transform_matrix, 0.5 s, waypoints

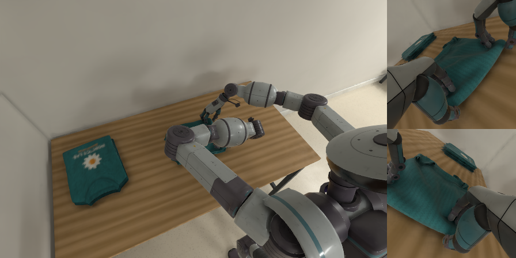R 821 35 33, 1 9 -100, 3 100 9, 37, tips 21 29 153, 29 87 155, 6 87 155. L 610 47 33, 5 7 -100, -46 -88 -9, 37, tips 21 -29 153, 30 -87 155, 6 -87 155. Base. Camera 98 501 1080, 53 -26 -81, -40 -92 3
right matrix: -0.999 0.033 0.007 0.821 0.033 0.996 0.087 0.035 -0.004 0.087 -0.996 0.033; gripper: 0.037; thumb: 0.021 0.029 0.153; index: 0.029 0.087 0.155; middle: 0.006 0.087 0.155
left matrix: 0.887 -0.460 0.053 0.610 -0.463 -0.884 0.074 0.047 0.013 -0.090 -0.996 0.033; gripper: 0.037; thumb: 0.021 -0.029 0.153; index: 0.030 -0.087 0.155; middle: 0.006 -0.087 0.155
base: 0.000 0.000 0.000

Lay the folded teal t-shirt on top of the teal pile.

right matrix: -0.999 0.036 0.006 0.821 0.037 0.996 0.076 0.035 -0.003 0.076 -0.997 0.029; thumb: 0.021 0.029 0.154; index: 0.030 0.087 0.155; middle: 0.007 0.086 0.154
left matrix: 0.886 -0.460 0.052 0.610 -0.463 -0.883 0.073 0.047 0.012 -0.089 -0.996 0.031; gripper: 0.038; thumb: 0.022 -0.028 0.153; index: 0.030 -0.086 0.155
base: -0.001 0.000 0.000
